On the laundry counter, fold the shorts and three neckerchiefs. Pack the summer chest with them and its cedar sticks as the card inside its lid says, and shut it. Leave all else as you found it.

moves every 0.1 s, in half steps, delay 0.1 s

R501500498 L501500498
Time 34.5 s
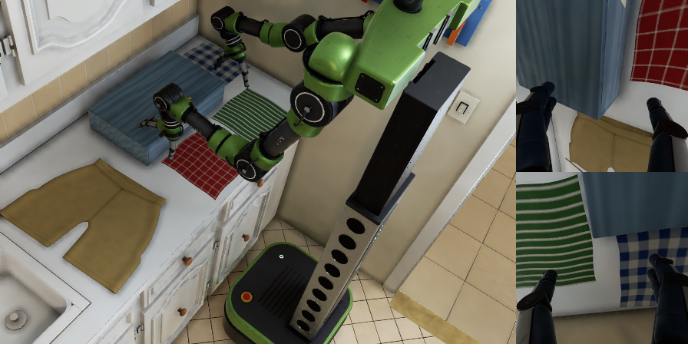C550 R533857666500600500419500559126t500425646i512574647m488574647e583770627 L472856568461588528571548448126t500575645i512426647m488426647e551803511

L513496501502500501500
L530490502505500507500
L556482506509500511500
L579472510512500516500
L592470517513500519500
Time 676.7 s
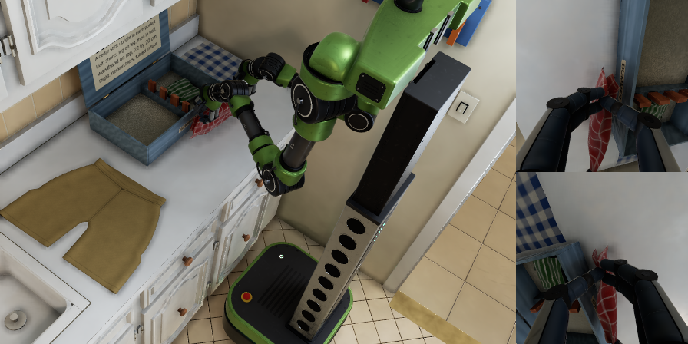C550 R542850634485598515569521431000t500495642i512506645m488506645e643808580 L509850596484598513424480562000t500506642i512495644m488495644e572808502

R520530483 L519530482
R521528482 L521528482
R521528482 L521528482
R523528480 L521526482
R523526480 L523526480
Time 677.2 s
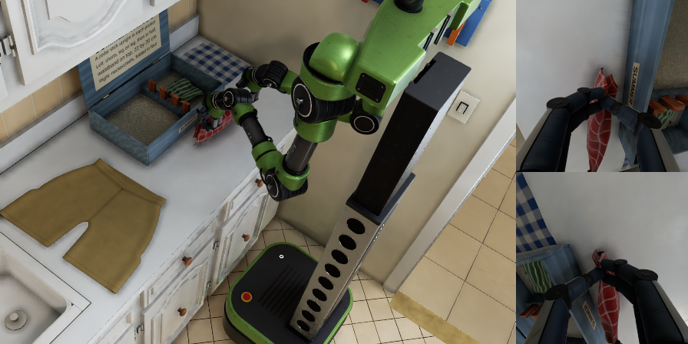C550 R547856631485598515569521431000t500495642i512506645m488506645e648808578 L513856592484598513424480562000t500506642i512495644m488495644e575808497

R523526480 L523526477
R524524479 L524524479
R524524479 L524524479
R524524479498500499500 L524524479
R523524480 L523526480498500499500
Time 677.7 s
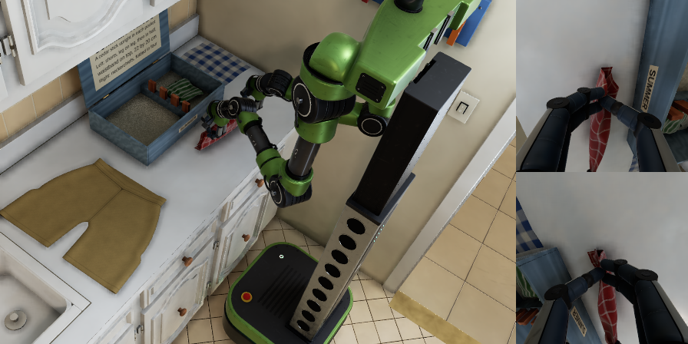C550 R551861626485598515569521431000t500495642i512506645m488506645e654808577 L518861588484598513424480561000t500506642i512495644m488495644e578808491

R524526481495502496500 L523526480497500495500
R523526480494502495500 L521526482495500493500
R521526482494502495500 L523526480495500493500
R523526480494502495500 L523526480495500493500
R523526480494502495500 L523526480495500493500
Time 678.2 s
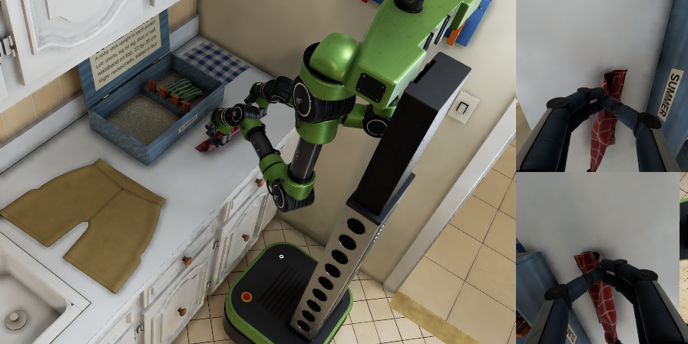C550 R556866622488599512569517430000t500495642i512506645m488506645e657807576 L523867584488599510423484562000t500506642i512495644m488495644e579808488

R523526480492502493500 L521526482495500493500
R521526482492500493500 L521526482494500495500
R521528482495500493500 L521526482494500495500
R521528482495502493500 L521528482494500495500
R521528482494502495500 L520528480495500493500
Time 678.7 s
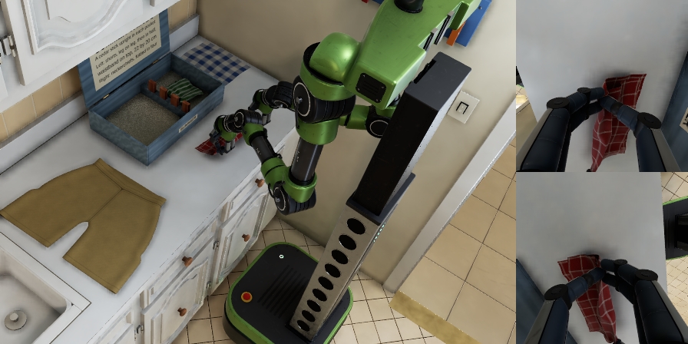C550 R561872618493599507569510428000t500495642i512506645m488506645e659807575 L528872579492599506423490563000t500506642i512495644m488495644e580808486

R520528483494502495500 L520528480495500493500
R520528483494502495500 L520526483495500493500
R516524485495502496500 L518524486495500493500
R513518488495502496500 L512520489
L507512492
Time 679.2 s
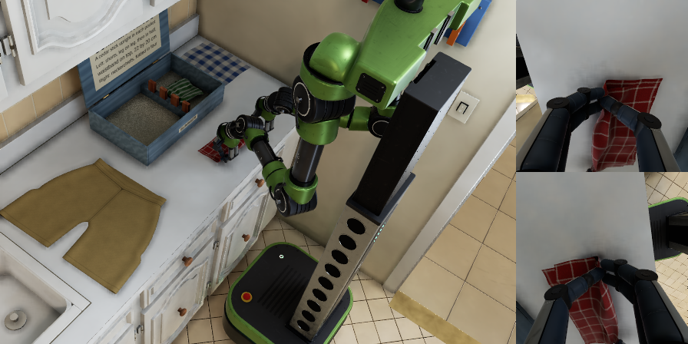C550 R565877614497600503568505427000t500495643i512506645m488506645e660807575 L532878576497600503422496563000t500506642i512495644m488495644e581808485

R503506497
hold
hold
hold
R505502497 L505504497
R509504492 L509504492
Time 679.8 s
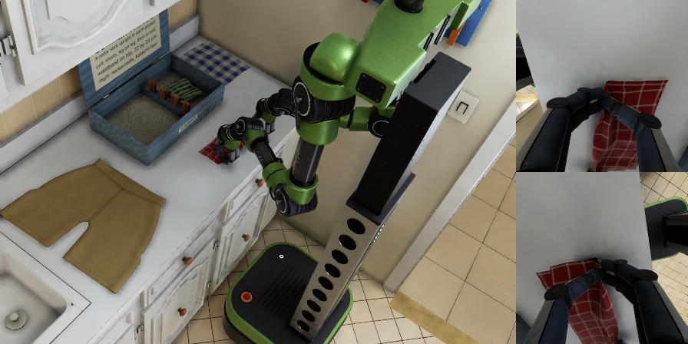C550 R566878614498600502568503427000t500495643i512506645m488506645e660807575 L533878575498600502422497563000t500506642i512495644m488495644e581808484

R511506491t500510495i500492496m500491496 L511506491t500490496i500506497m500508497
R511504491t500499500i500501500m500501500 L511504491t500502501i500497501m500497501
R509504492t500489503i500510502m500509502 L509504492t500510503i500489502m500490502
R509502492i500509502 L509504492t500511503i500490502m500490502
R511502491t500487503i500511502m500511502 L511502491t500512503i500489502m500489502
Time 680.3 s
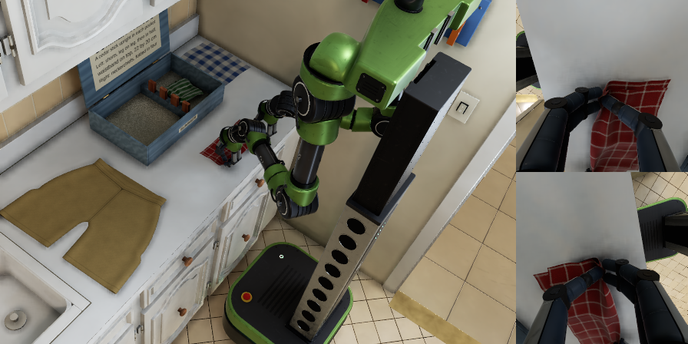C550 R568879612498600502568503427007t500487645i512512646m488512646e663806575 L535879573498600502422497563008t500513644i512488646m488488646e581808482

R513502488t500494501i500505501m500505501 L513502488t500506501i500494501m500494501
R517502483t500495500i500504500m500505500 L516502485t500504500i500496500m500496500
R519502482t500497500i500503500m500503500 L519502482t500503500i500497500m500497500
R519500485m500503500 L516498485
R515492489t500497500i500504500m500504500 L513494488t500503500i500497500m500497500
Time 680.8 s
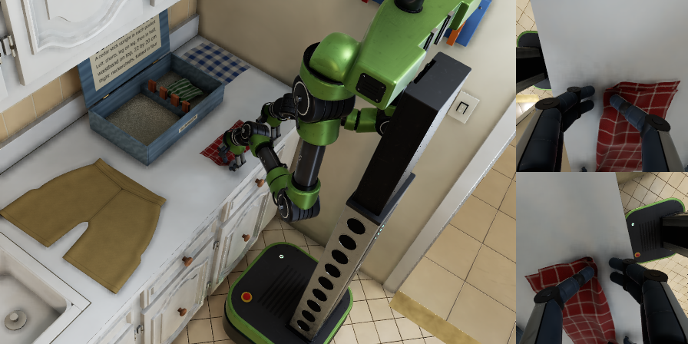C550 R572879609498600502568503427022t500479646i512519647m488519647e667805575 L538879570498600502422497563023t500521645i512481646m488481647e583808479

R511470491t500496500i500504500m500504500 L512482492
R509452489 L509470492t500504500i500496500m500496500
R505454491500504500500t500497500i500504500m500503500 L507456492498498499500t500504500i500496500m500496500
R497470495500508500500t500497500i500504500m500504500 L502444491t500504500i500496500m500496500
R489482498500514500500t500495500i500505500m500505500 L492442488497494497500t500505500i500494500m500494500
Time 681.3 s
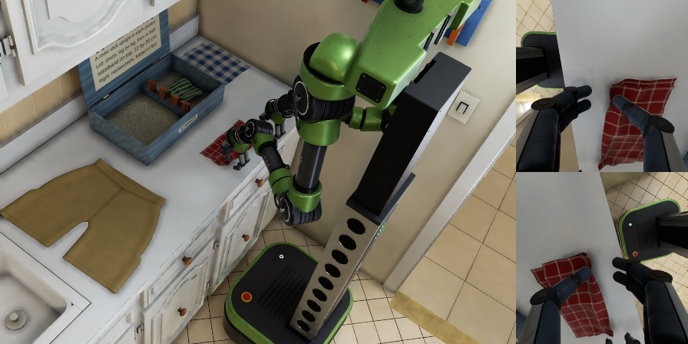C550 R573871607497600502566504425032t500475646i512524647m488524647e670804575 L540871569498600502422497562033t500526645i512476646m488476647e583807476

R483486498498520499500t500497500i500503500 L480442483497492497500i500496500m500496500
R479484497498524499500t500494500i500506500m500506500 L466446475497490495500t500507500i500493500m500493500
R479484497498524499500t500497500i500503500m500503500 L453450469497490495500t500504500i500496500m500496500
R479484497498524499500t500493500i500507500m500507500 L439456463495490496500t500507500i500492500m500492500
R480486496498524499500t500497500i500503500m500503500 L431460461497490497500t500503500i500496500m500496500
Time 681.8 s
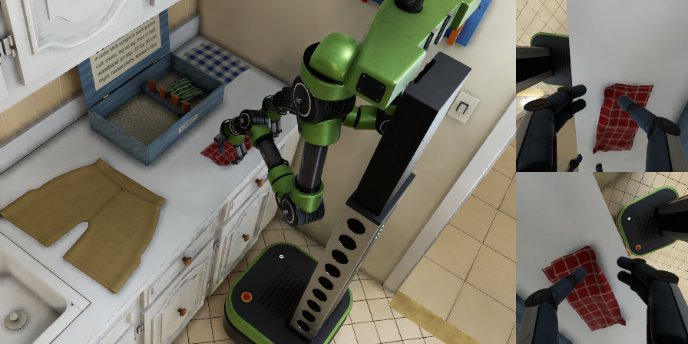C550 R569867607498600502553502415045t500468646i512531647m488531647e664806577 L532859563501600500418501557047t500533645i512468646m488469647e586807477

R477488496498524499500t500492500i500508500m500508500 L434470463497492497500t500506500i500493500m500493500
R479490497497524497500t500497500i500503500m500503500 L443480471498494499500i500496500
R479490497496524499500t500492500i500508500m500508500 L465490482
R480492496497524500500t500497500i500503500m500503500 L484496491
R480492496498524499500t500491500i500509500m500509500
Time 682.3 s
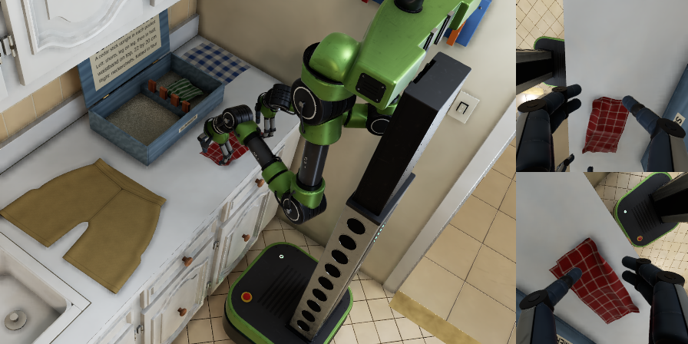C550 R564864606499600500537500407061t500460646i512539647m488539647e656807579 L521854557503600499415503553059t500539645i512463646m488462647e586807480

R481494494498524499500t500497500i500504500m500504500
R480494496498524499500t500491500i500509500m500509500
R480498496498524499500t500496500i500504500m500504500
R480498496498524499500t500492500i500508500m500508500
R480500496498524499500t500496500i500504500m500504500
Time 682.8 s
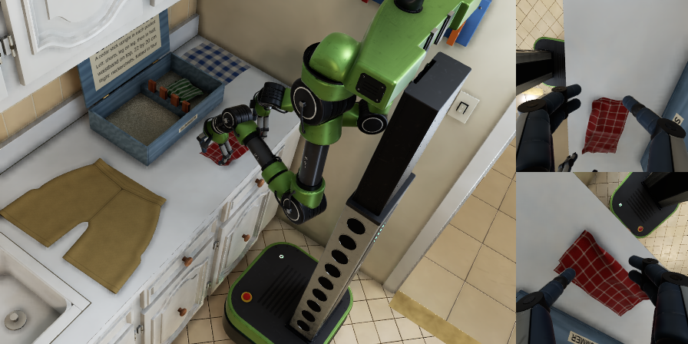C550 R560863605500600499519499402078t500452646i512547647m488547647e649808580 L521854557502600499415503553059t500539645i512463646m488462647e586807480

R478500494500524500500t500493500i500507500m500507500
R480502493500524500500
R481504494500524500500t500494500i500507500m500507500
R481504494500524500500t500495499
R480506496500524500500t500495499i500506499m500506499
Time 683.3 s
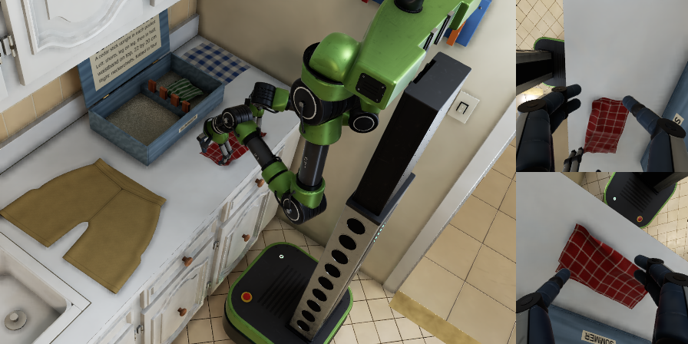C550 R555863604500600499500499400095t500443646i512556647m488556647e641808580 L521854557502600499415503553059t500539645i512463646m488462647e586807480

R480506493500524500500t500495500i500505500m500505500
R480506493500524500500t500495500i500505499m500505499
R480506493500524500500i500503500m500503500
R481508494500524500500t500496500i500505500m500505500
R481508494500524500500t500496500
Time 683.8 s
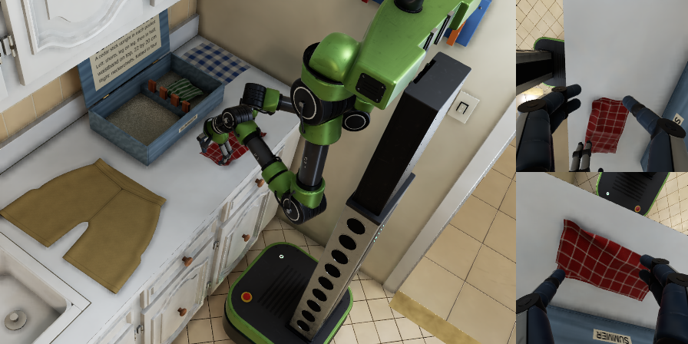C550 R550864602499600499482499402108t500437645i512562647m488562647e633808581 L521854557502600499415503553059t500539645i512463646m488462647e586807480

R481510494500524500500t500495500i500505500m500505500
R480512493500524500500t500496500
R480514493500524500500t500495500i500505500m500504500
R480514493500524500500m500504500
R480514493500524500500t500495500i500505500m500505500
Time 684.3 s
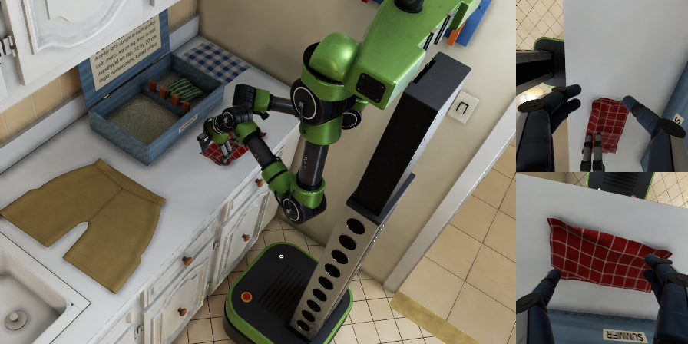C550 R546867601499600499464499407123t500429645i512570647m488569647e626807581 L521854557502600499415503553059t500539645i512463646m488462647e586807480

R481514494500522500500
R484514494500520500500t500497500i500503500m500503500
R488512495500514500500
R494508495500508500500
R498504499500504500500
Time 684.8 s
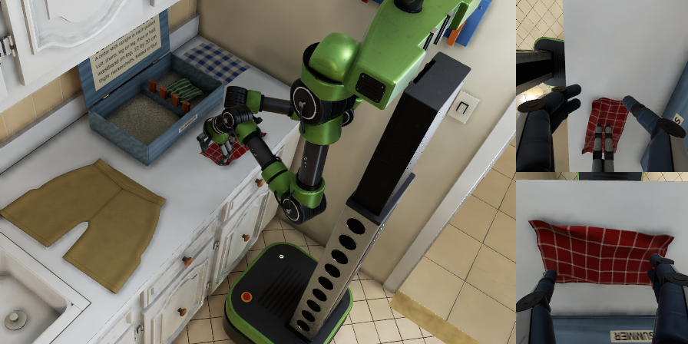C550 R542869600499600500452499412126t500425645i512574646m488574646e620806581 L521854557502600499415503553059t500539645i512463646m488462647e586807480

hold
hold
hold
R501508498
R501518498
R500530500
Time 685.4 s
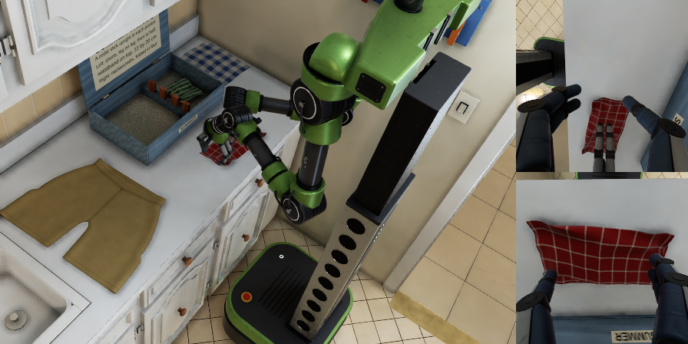C550 R542870600499600499451499413126t500425645i512574646m488574646e620806581 L521854557502600499415503553059t500539645i512463646m488462647e586807480

R500538500
R502542501
R502542501
R503536500
R501528498
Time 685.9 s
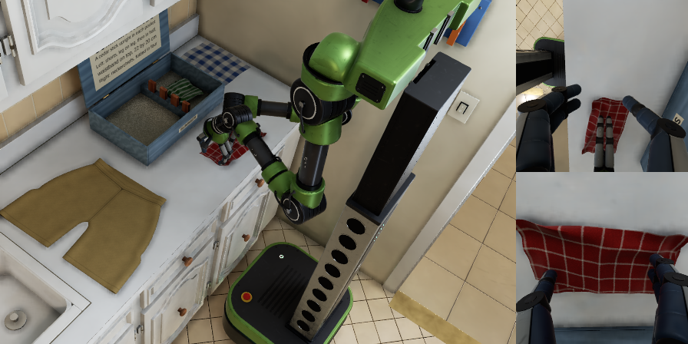C550 R542878600500600499451499413126t500425645i512574646m488574646e618805581 L521854557502600499415503553059t500539645i512463646m488462647e586807480

R501516498
R500508500
hold
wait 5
R503504500
R502504501500496500500
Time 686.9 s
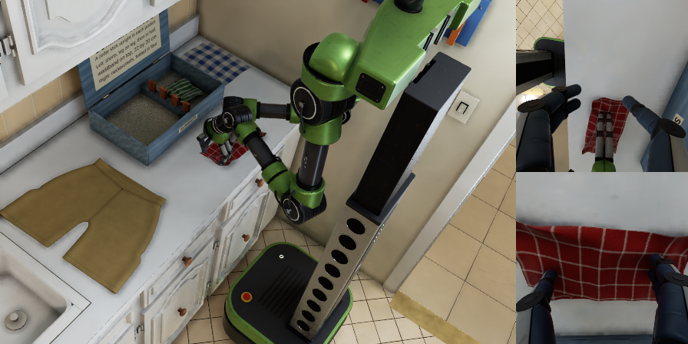C550 R542880600499600500451499413126t500425645i512574646m488574646e618805581 L521854557502600499415503553059t500539645i512463646m488462647e586807480

R500504500500490500500
R499502502500484500500
R499502502500478500500t500500501
R499502502500474500500
R499504502500474500500
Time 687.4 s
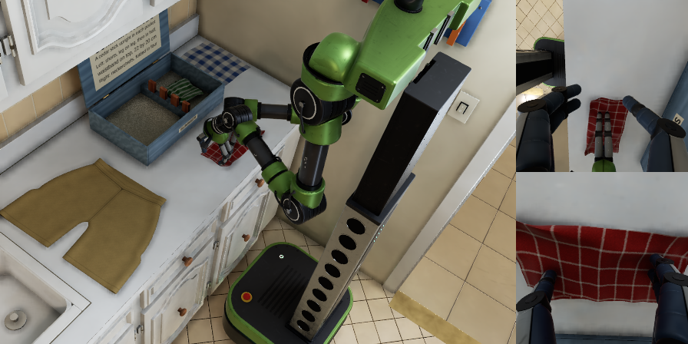C550 R542880601500600500462500407126t500424646i512574646m488574646e619805581 L521854557502600499415503553059t500539645i512463646m488462647e586807480

R499504502499474502500
R499504502499474502500
R500502503499474502500t500502500
R497502503500472500500
R497504503500472500500t500503500
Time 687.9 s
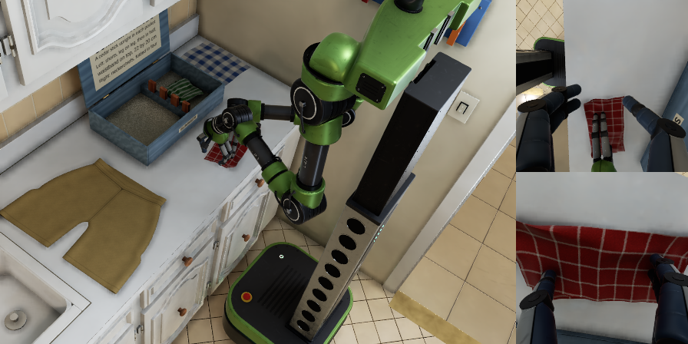C550 R541880601500600500481500402126t500425646i512574646m488574646e622806581 L521854557502600499415503553059t500539645i512463646m488462647e586807480

R499504502500474500500
R500504503499474502500
R500502503499474502500
R497502503499474502500
R499504502500474500500t500500501
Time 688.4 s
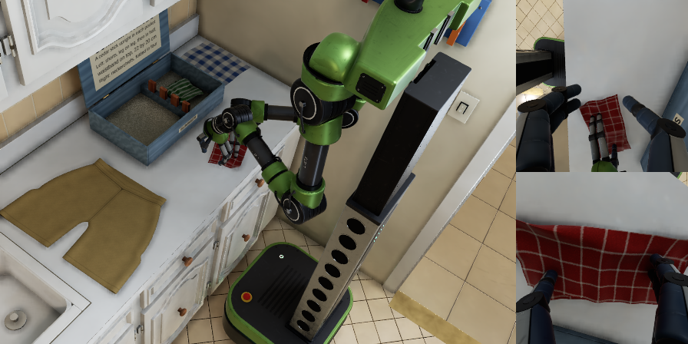C550 R540880602500600499501499400126t500426645i512574646m488574646e625807581 L521854557502600499415503553059t500539645i512463646m488462647e586807480

R499504502500474500500
R499504502500474500500
R497502503499474502500
R497502503499474502500
R497504503499474502500
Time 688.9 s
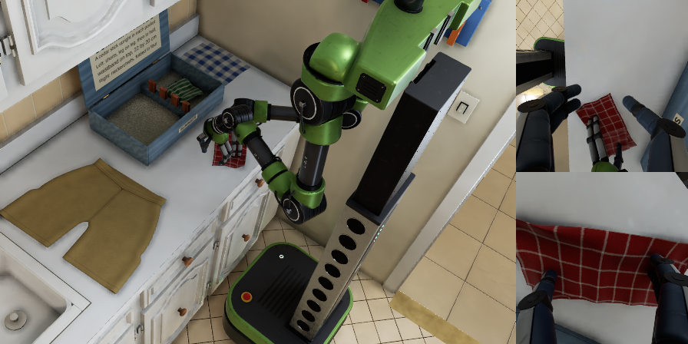C550 R540880602500600500521500402126t500425646i512574646m488574646e628807581 L521854557502600499415503553059t500539645i512463646m488462647e586807480

R499504502500474500500
R499504502500474500500
R497504503498474499500
R497502503497472500500
R497502503499472502500
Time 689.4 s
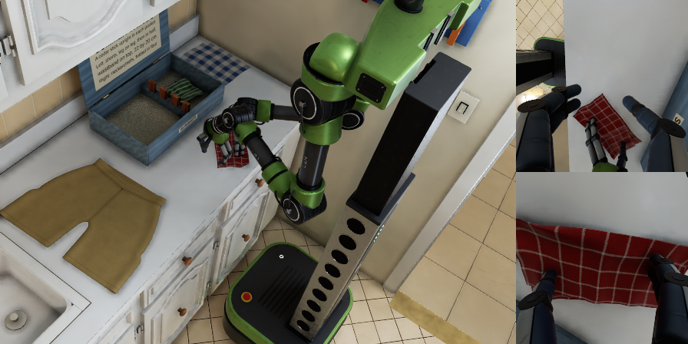C550 R539880603500600500540500408126t500425646i512574646m488574646e630808581 L521854557502600499415503553059t500539645i512463646m488462647e586807480

R499504502499474502500
R499504502500474500500
R499504502498474499500
R497504503498474499500t500502500
R497502503500474500500
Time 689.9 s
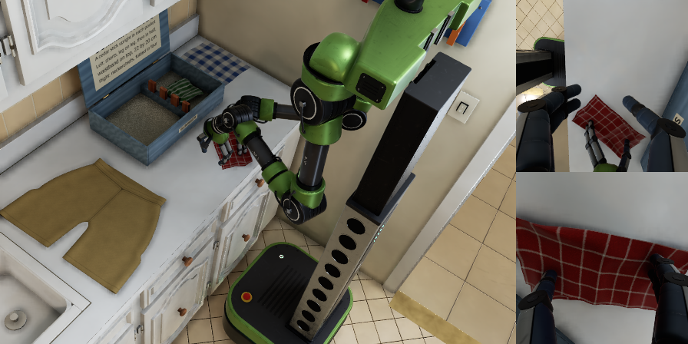C550 R539881603500600500558500418126t500425646i512574646m488574646e633808581 L521854557502600499415503553059t500539645i512463646m488462647e586807480

R497502503499474502500
R499504502499474502500t500501500
R499504502498474499500
R500504503498478499500
R500502503500482500500
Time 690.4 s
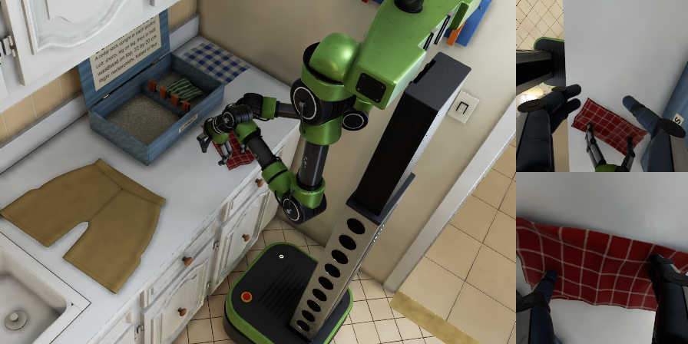C550 R538881604501600500572499431126t500426645i512574646m488574646e634808581 L521854557502600499415503553059t500539645i512463646m488462647e586807480

Rt500500501
hold
hold
hold
R501500498i500499500m500499500 L502504510500502500500
R500494500t500501499 L503508521501504498500t500501500i500498500m500499500
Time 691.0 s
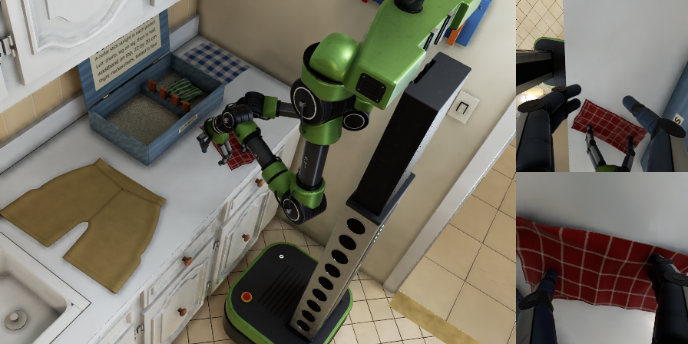C550 R538880604500600500575500434126t500425646i512574646m488574646e635808581 L521854557502600499415503553059t500539645i512463646m488462647e586807480

R500488500t500507502i500494502m500494502 L505512537503508497500
R500484500t500516505i500488504m500488504 L507514546504512495500t500502500
R501482498498502499500t500525506i500480505m500480505 L508518552504514495500m500499500
R503484500498506499500t500498498i500500499m500500499 L508520552505514497500t500502500i500499500m500498500
R504484501497512500500t500492496i500504497m500504497 L508520555505512497500
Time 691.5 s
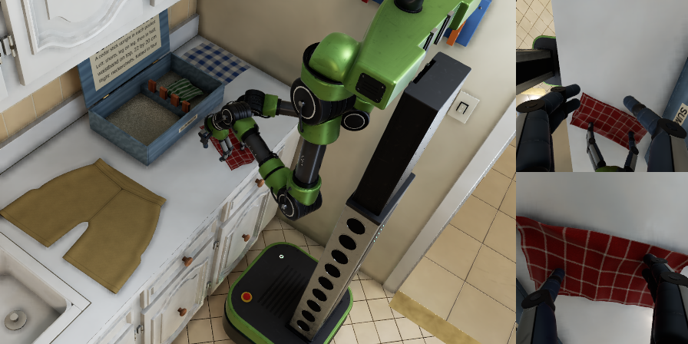C550 R538877604501600499575499434099t500444651i512560651m488560651e635808581 L522857566505600501420504559062t500540645i512461646m488461647e582808485

R509486505499516502500t500492495i500503496m500503496 L509522553505512497500i500498500
R515488508499520502500t500498498i500504498m500504498 L509522553505514497500t500501500
R518488510497522500500t500507501i500496501m500496501 L509524550505514497500
R521490510497522500500t500503499i500496499m500496499 L511524552505514497500
R522492511497522500500t500509499i500490499m500490499 L511526552504514498500
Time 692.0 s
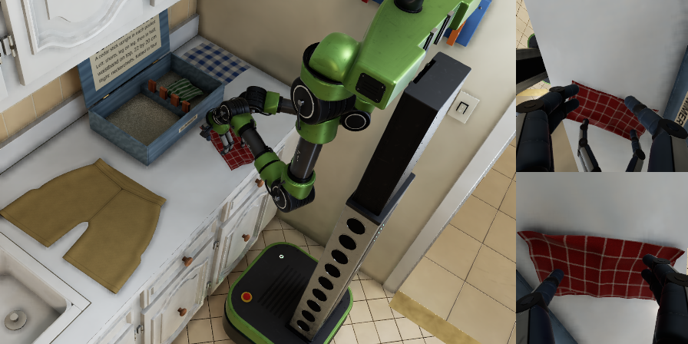C550 R540874606500600498565498424110t500437647i512564648m488564648e637808581 L524862578508600503426503567065t500542645i512459646m488460647e578808492

R521494510497520500500t500508499i500491499m500491499 L512526556503514497500
R516498509497518500500t500510500i500489500m500489500 L512526559503516497500
R512506505498512499500t500511500i500488500m500488500 L512528559503516497500
R509514502t500511500i500488500m500488500 L512530556503516500500
R507520501t500501500i500499500m500499500 L511532545503514500500
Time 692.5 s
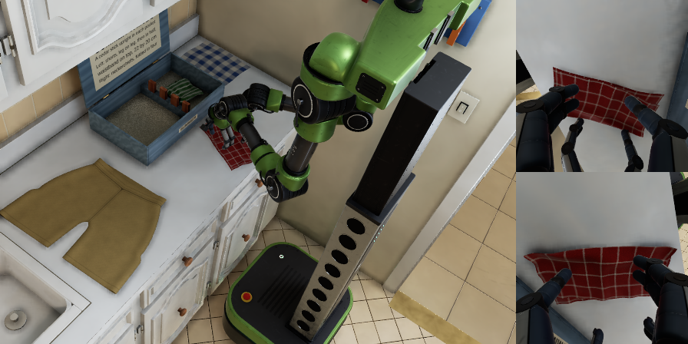C550 R544873608499600496555497416080t500451646i512548647m488548647e638808581 L526868591510599504435504576065t500542645i512459646m488460647e573808500

R506522500t500508499i500493500m500493500 L511536533501514498500
R503524500t500503500i500497500m500497500 L507542522501510498500
R501522498i500496500m500496500 L506548511501506498500
R500518500t500507500i500494500m500494500 L503544505
R501514498t500515498i500488499m500488499 L503538500
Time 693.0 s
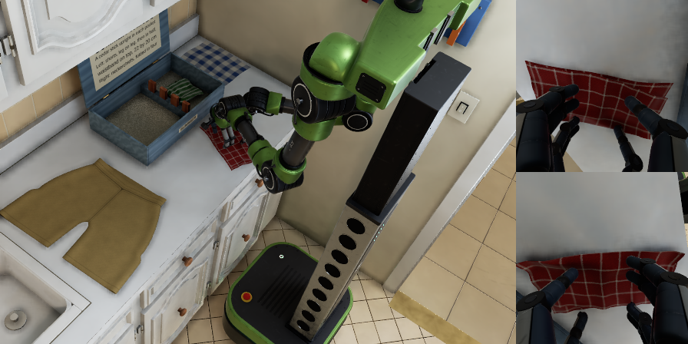C550 R544878608500600496554497416067t500457646i512542647m488542647e638808581 L528876597511599504441504581065t500542645i512459646m488460647e571807505

Rt500500499i500500499m500500499 L501524498
R501506498t500495500i500504500m500504500
hold
hold
Ri500501500m500501500
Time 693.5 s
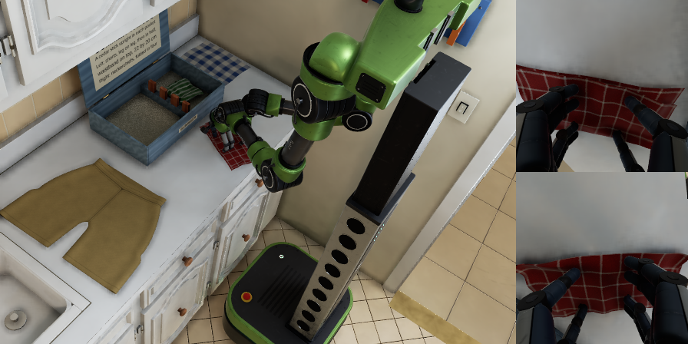C550 R544879608500600496555497416065t500458645i512541647m488541647e638808581 L528880597511599504441503581065t500542645i512459646m488460647e571807505

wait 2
L501504498
R501502498 L503506500
R501506498 L503508500
R501508498 L503510500
R500508500t500501500i500499500m500499500 Lt500499500i500501500m500501500
R500508500t500505500i500497500m500497500 Lt500495500i500504500m500504500
Rt500508500i500494500m500494500 Lt500492499i500507500m500506499
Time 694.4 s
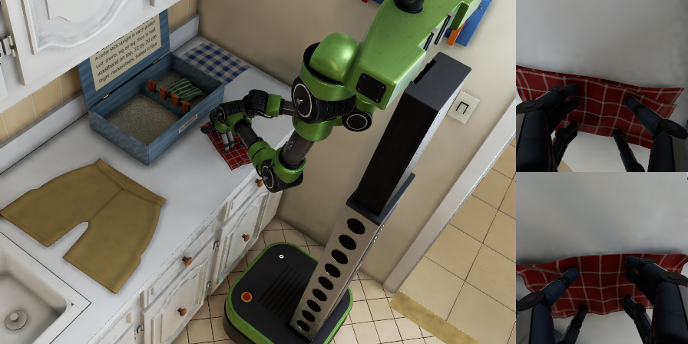C550 R544880608499600496555497416065t500458645i512541647m488541647e638808581 L528880597511599505441503581064t500541645i512459646m488460647e571807505

Rt500509499i500493499m500493499 Lt500491499i500507500m500506499
Rt500509499i500493499m500493499 L503510497t500492500i500508500m500506500
R503506497t500507499i500494499m500494499 Lt500495500i500507500
Rt500504500i500497500m500497500 Lm500503500
Rt500500501i500499501m500499501 Lt500500501i500503500m500501500
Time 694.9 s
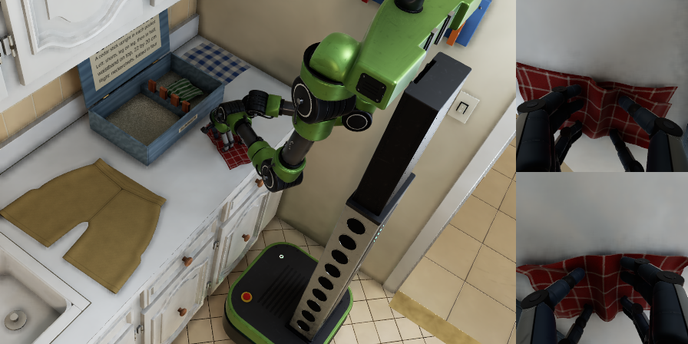C550 R544880608499600496555497416046t500468644i512532646m488532646e638808581 L528880597511599504441503581048t500532644i512465646m488468646e571807506

R501506498t500497501i500502501m500502501 Lt500503501i500500501m500498500
Rt500495501i500504501m500504501 Lt500505501i500499501m500497500
Rt500495501
Rt500494501i500502500m500502500 L501508498t500506501m500498500
hold
Rt500494501 Lt500505501i500498501
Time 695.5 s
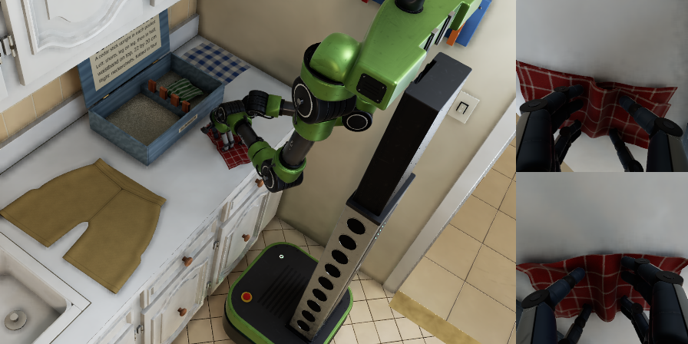C550 R544880608499600496555498416052t500466645i512535647m488535647e638808581 L528880597511599505441503581052t500535645i512466646m488466646e571807505

Rt500499501i500499500m500499500 L501510498t500501500i500500501
Rt500504500i500496500m500497500 Lt500496500i500503500m500503500
Rt500508499i500494499m500494499 Lt500492499i500506500m500506500
Rt500509499i500494499m500494499 Lt500491499
R503506500t500508499i500495499m500494499 Lt500492499i500507500m500505500
Ri500496500m500496500 L500508497t500494499i500507499m500505499
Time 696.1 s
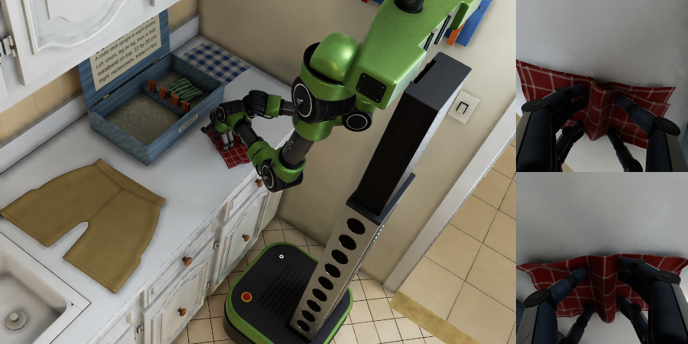C550 R544880608499600496555497416039t500473644i512529646m488529646e638808581 L528880597511599504441503581041t500528644i512468646m488471646e571807506

Rt500503500i500496500m500497500 Li500507499m500505499
R501506498i500498500 Lt500498500i500505500m500503500
L501508498
Rt500500501 Lt500501501
R503508497t500499501 Li500501501
Rm500500501 L501510498m500499500
Ri500500501 Lt500501501
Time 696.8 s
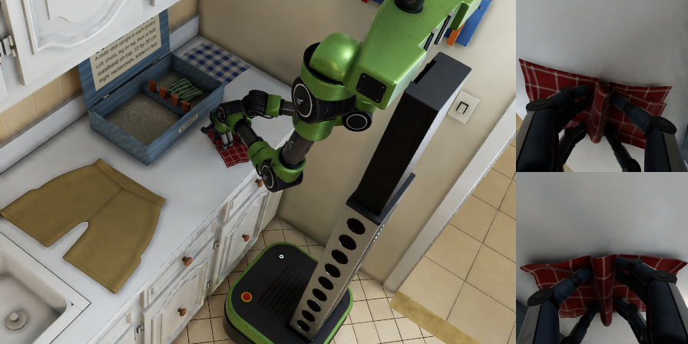C550 R544880608499600496554498416034t500475644i512526646m488526646e638808581 L528880597511599504441503581033t500525644i512474645m488475646e571807506

R501506498
Rt500499501 Li500500501
R501508498i500501500 Lt500502501
Ri500499500m500499500 Li500499501
L503510497t500498500i500501500m500502500
R503506500t500498501i500499500 Lt500495499i500504500m500505499
Lt500494499i500505500
Rt500499501 Lt500494499m500505499
R501508498t500503499i500497499m500497499 Li500505500
Rt500506499i500494499m500494499 Lt500497499i500505500m500503500
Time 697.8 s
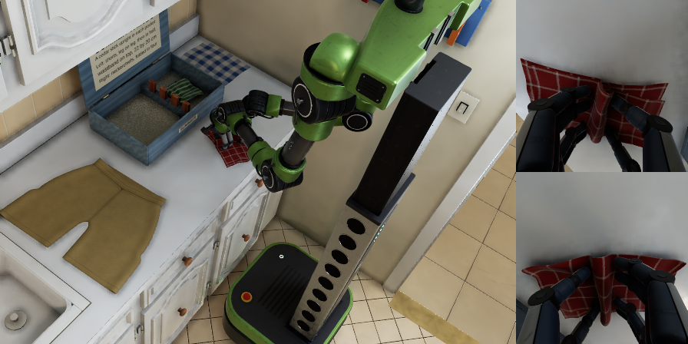C550 R544880608499600496555497416033t500474645i512525646m488526647e638808581 L528880597511599504441503581024t500519644i512476645m488479645e571807506

Rt500507499 Lt500499500i500503500
R501506498t500506499i500495499m500495499 L500508500t500499500i500503500
Rt500505499i500496499m500496499 Lt500498500i500503500m500502500
Rt500504499i500496499m500496499 Lt500497500m500502500
R503506500 L501510498i500503501m500502500
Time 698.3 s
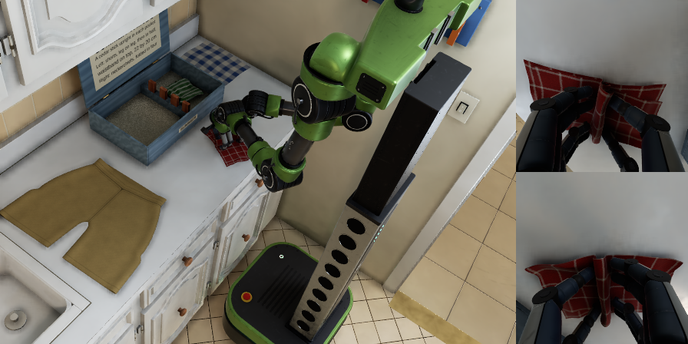C550 R544881608499600496555497416019t500482643i512518645m488519645e638808581 L528880597511599504441504581019t500516643i512480644m488482645e571807506

Rt500502500i500497500m500497500 Lt500498500i500503501m500502500
R501506498t500502500 Lt500498500i500504501m500502500
Rt500502500m500498500 Lm500502500
R500508500i500498500m500498500 Lt500500501i500502501m500501500
Ri500498500 Lt500499500i500502501m500501500
Rt500502500i500497500m500498500 L500508500t500498500i500503501m500502500
Lt500497499i500503500
Rt500502500m500497499 L500510500i500503500m500503499
R503506500t500502500i500497500 Lt500497499i500503500
Rt500502500
Rt500503500
Rm500497500 L501508498
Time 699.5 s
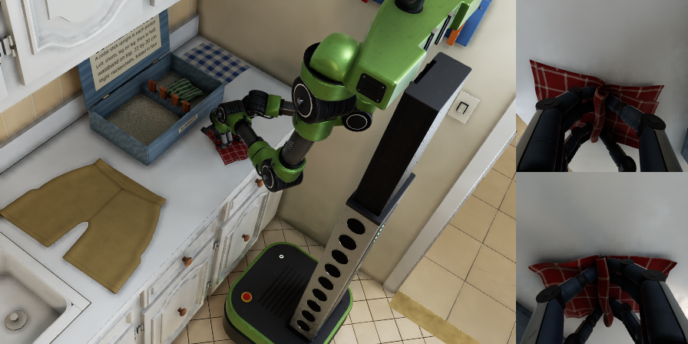C550 R544880608499600496555497416010t500487643i512514645m488514645e638808581 L528880597511599504441503581009t500512643i512486644m488486645e571807506

hold
Ri500497499
R501508498t500503499i500496499m500496499 Lm500503500
L501510498
hold
Li500502501
R502506501
Lt500497500
hold
Lm500503499
Lt500497499i500502501m500504499
hold
Lt500497499
L501508498
R503504500
R503502500 L500506500
R501498498 L498502499m500504499
R500492500 L500494497i500502500
